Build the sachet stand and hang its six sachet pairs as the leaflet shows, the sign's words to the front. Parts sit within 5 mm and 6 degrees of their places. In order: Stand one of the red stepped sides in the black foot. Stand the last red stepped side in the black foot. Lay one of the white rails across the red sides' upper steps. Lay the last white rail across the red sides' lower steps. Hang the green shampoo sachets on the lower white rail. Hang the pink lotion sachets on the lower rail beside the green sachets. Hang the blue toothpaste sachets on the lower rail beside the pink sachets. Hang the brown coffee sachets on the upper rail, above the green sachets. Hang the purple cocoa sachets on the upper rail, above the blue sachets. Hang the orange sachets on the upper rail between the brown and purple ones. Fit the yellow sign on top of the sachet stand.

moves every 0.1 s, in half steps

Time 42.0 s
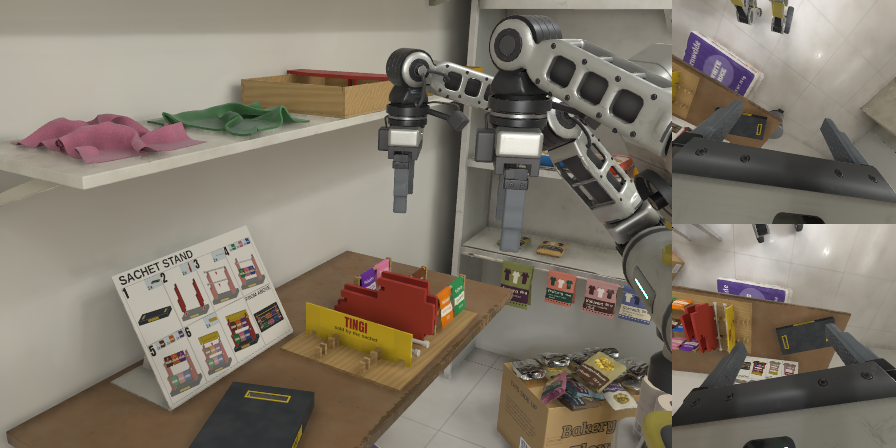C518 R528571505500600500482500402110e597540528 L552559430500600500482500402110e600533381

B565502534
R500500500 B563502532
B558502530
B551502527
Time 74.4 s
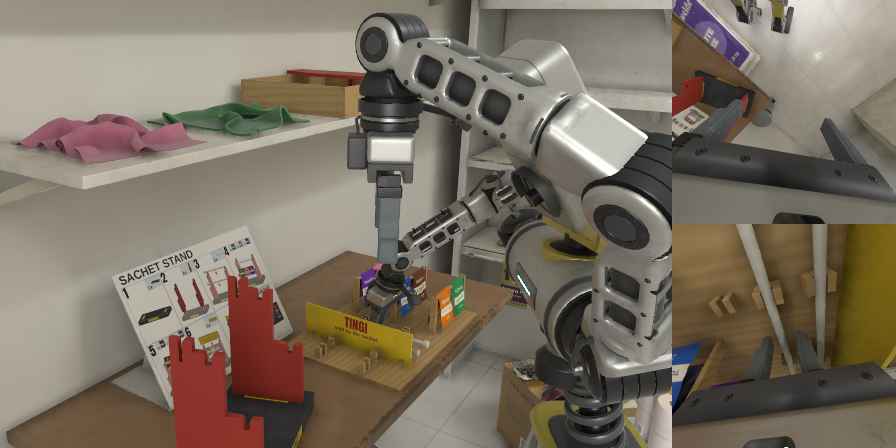C518 R529685610479597514445500417032e601591602 L518559421500600500497500400110e570533379

R498516502
R500504500
hold
hold
R500500500500500500468
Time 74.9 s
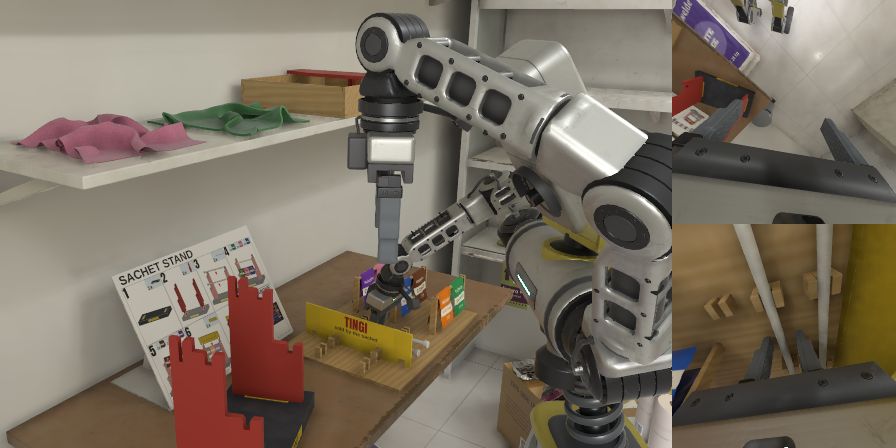C518 R529687610479597514445500417032e600592603 L518559421500600500497500400110e570533379

hold
hold
hold
R498490500
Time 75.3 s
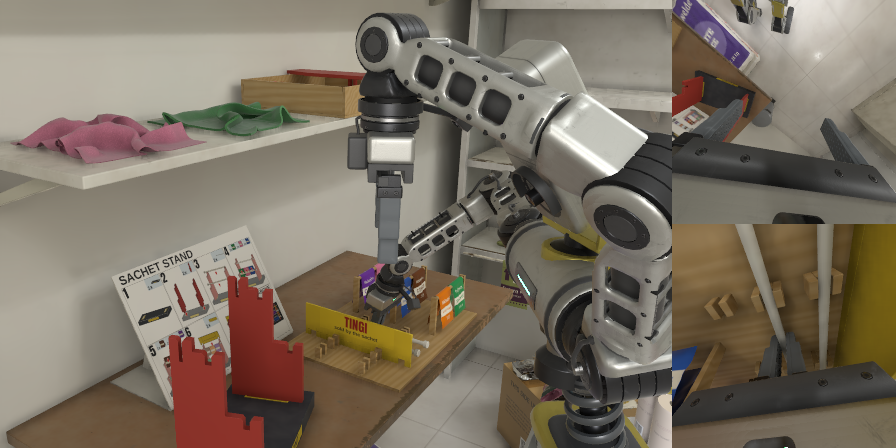C518 R529687610479597514445500417009e600592603 L518559421500600500497500400110e570533379

R500464500
R498434496502496502500
R491408487504482502500
R480394474504468504500
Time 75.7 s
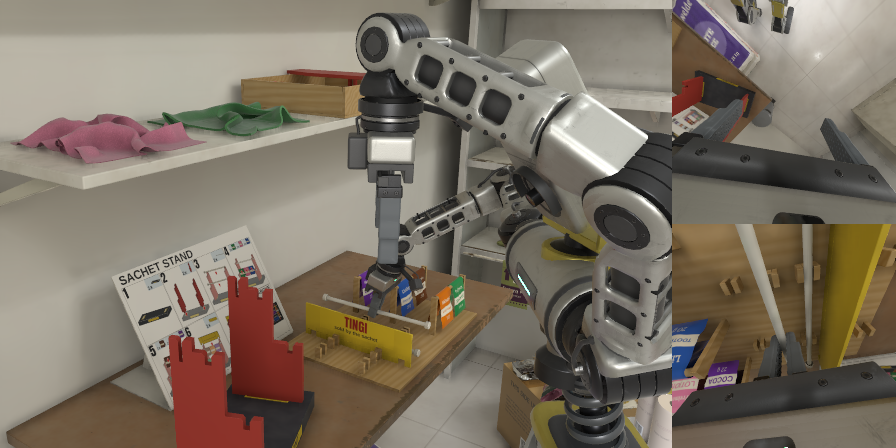C518 R528674609477596514450501413009e605588602 L518559421500600500497500400110e570533379

R470392459508454505500
R461396444509444507500e518498496
R452402433513438509500e502508500
R449408427515436511500e486510503
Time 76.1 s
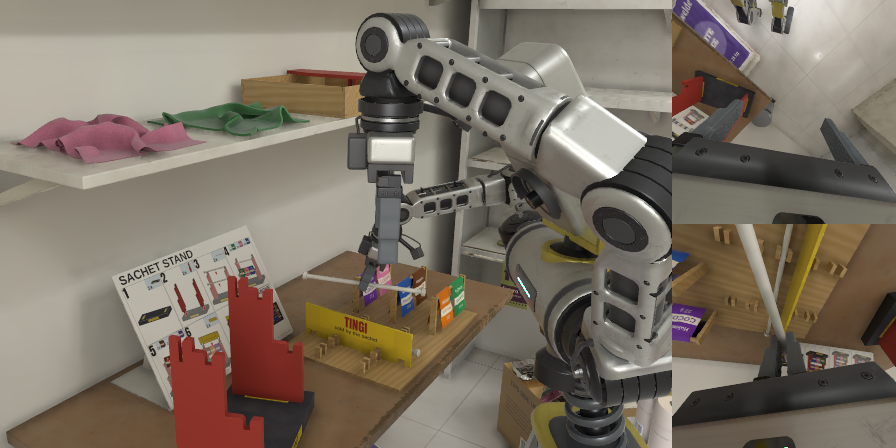C518 R518648595465593509494507400009e609587601 L518559421500600500497500400110e570533380

R443416420517436512500e469514507
R442424414519438512500
R438428412519440514500
R436436410521440514500
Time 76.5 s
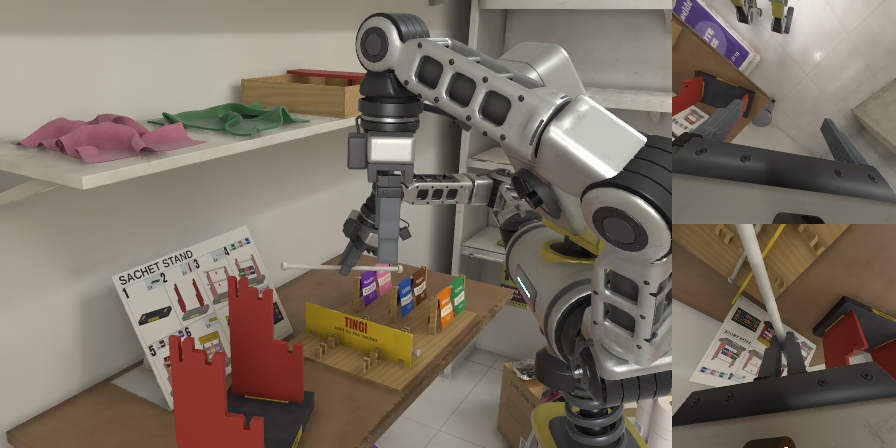C518 R506632576453589502539522411009e599591602 L518559421500600500497500400110e570533380

R435442405523442516500
R435448401523446516500
R433454399523450516500e397518488
R431460399523454516500
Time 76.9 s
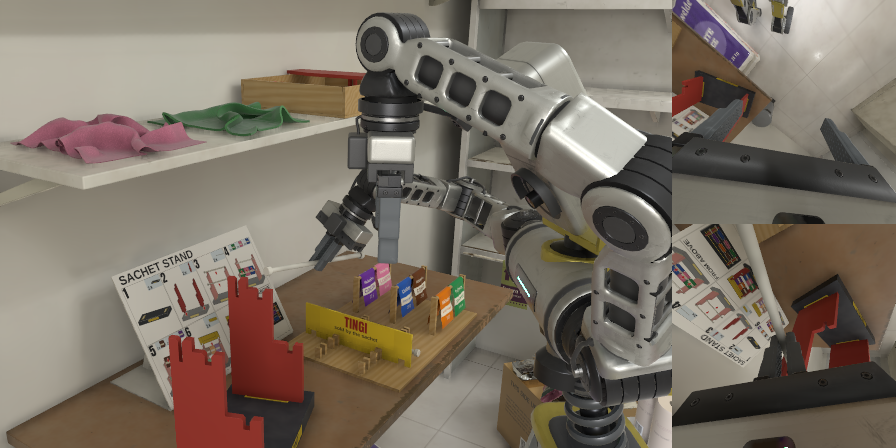C518 R491620554444582496566543439009e578596601 L518559421500600500497500400110e570533380

R431466397523456516500
R432474395523458514500
R432480395521462514500
R432488393519468514500
